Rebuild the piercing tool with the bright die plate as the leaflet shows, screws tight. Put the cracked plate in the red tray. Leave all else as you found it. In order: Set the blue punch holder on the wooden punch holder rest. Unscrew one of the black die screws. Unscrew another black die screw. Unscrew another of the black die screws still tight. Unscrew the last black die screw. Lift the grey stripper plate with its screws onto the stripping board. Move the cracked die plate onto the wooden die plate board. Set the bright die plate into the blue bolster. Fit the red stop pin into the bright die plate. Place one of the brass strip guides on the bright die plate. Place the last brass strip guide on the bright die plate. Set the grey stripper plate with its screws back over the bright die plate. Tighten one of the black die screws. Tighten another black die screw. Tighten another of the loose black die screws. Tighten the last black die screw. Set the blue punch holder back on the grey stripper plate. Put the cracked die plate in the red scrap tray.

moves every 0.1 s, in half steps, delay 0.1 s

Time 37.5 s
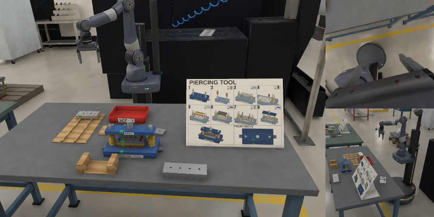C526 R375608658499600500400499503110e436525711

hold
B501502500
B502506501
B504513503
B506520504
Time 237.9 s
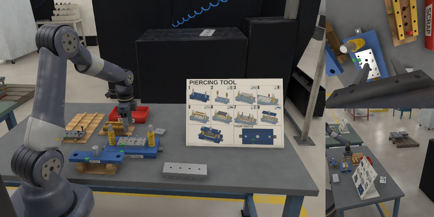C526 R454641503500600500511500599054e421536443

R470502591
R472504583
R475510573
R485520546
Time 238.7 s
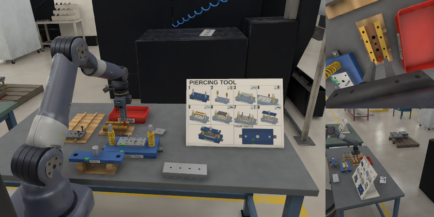C526 R446647527500600500511500599026e421546459

hold
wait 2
R502514498
R502528498
R503530496
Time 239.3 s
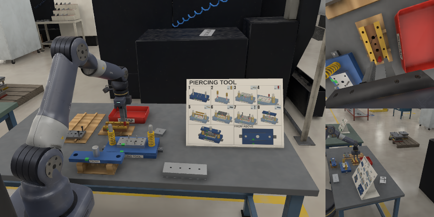C526 R447649527500600500511500599026e422547460

R500522498
R500512498
hold
hold
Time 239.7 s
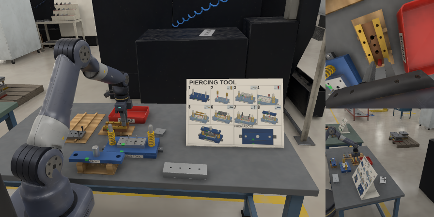C526 R447653527500600500511500599026e422548461

R500498498502500498474
hold
R500498498500500500500
R500498498
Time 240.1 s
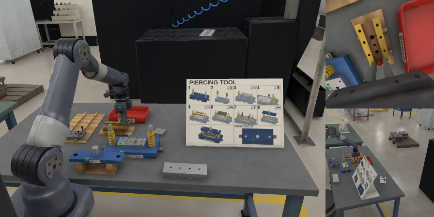C526 R447653527501600501511499599013e422548461

hold
hold
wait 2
R500480498
R503458496
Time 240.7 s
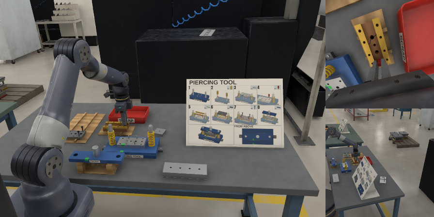C526 R447653527500600500511500599011e422548461

R508440485
R517434468
R533444440
R546466418
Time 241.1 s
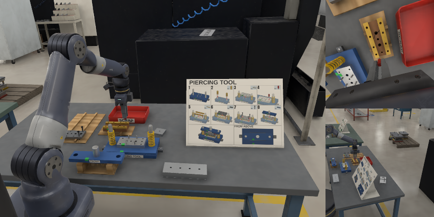C526 R451639520500600501511499599011e421541451

R554482405
R555486403
R554488405
R553492405
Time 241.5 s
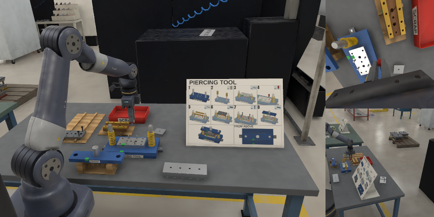C526 R462636499500600501511499599011e423535438

R549508412
R544524424
R527538453
R511542479
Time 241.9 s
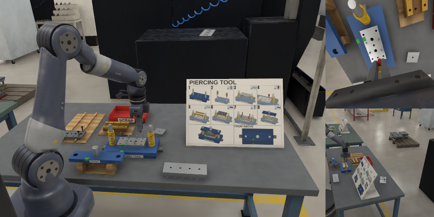C526 R471640484500600501511499599011e426533432

R503530494
R500510498500502498500
hold
hold
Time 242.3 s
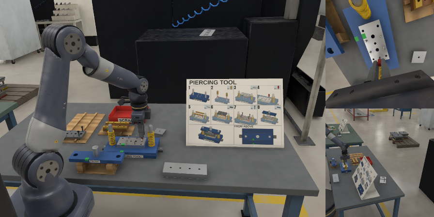C526 R471644483501600500512500599011e427534433

R498504502
R498508502
R498510500
R500508500
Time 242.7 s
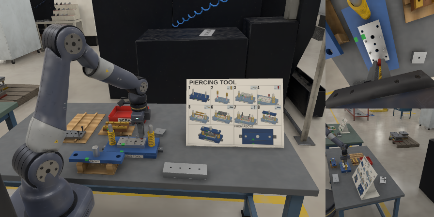C526 R471646483501600500512499599011e428534434

hold
hold
R500500498
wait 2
R500504500
R500508500
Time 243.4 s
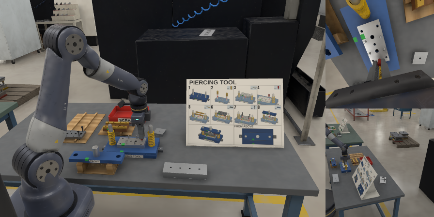C526 R471647483501600500512499599011e428535435

R500510498
R500510498500500500513
hold
hold
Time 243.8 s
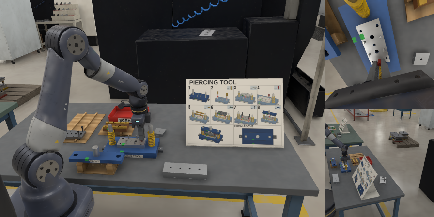C526 R471649483501600500512500599017e429535436

hold
hold
hold
R498476500
R496452501
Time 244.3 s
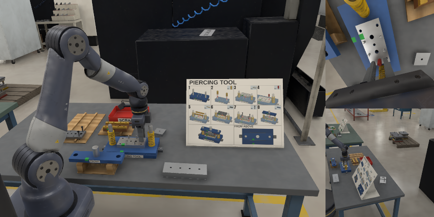C526 R471647483501600500512500599024e428535435

R486440514
R471444530500500500504
R450468553
R433496571
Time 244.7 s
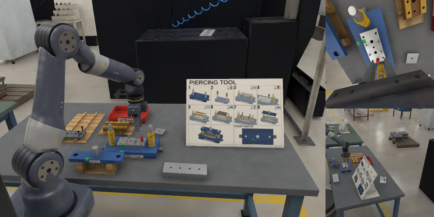C526 R465637490501600500512499599028e423532433

R424514578500498502500
R424518578
R424520578
R424520578
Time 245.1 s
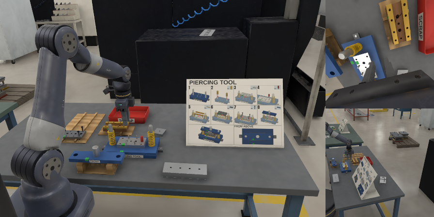C526 R449640507501600500511500599028e419536443

R428520574
R433522569
R453530548
R476536523
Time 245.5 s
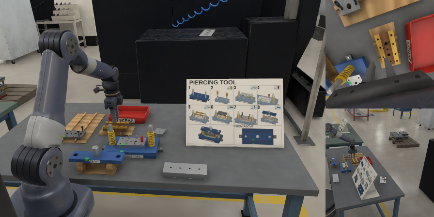C526 R435645522501600500511500599028e415541454

R493524507
hold
hold
hold
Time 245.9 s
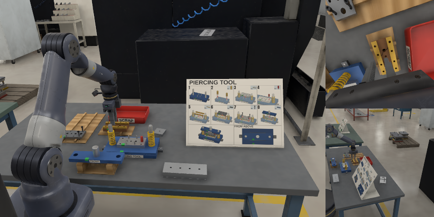C526 R434649523500600500511500599028e416543456

hold
hold
R502498498
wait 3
R500516498
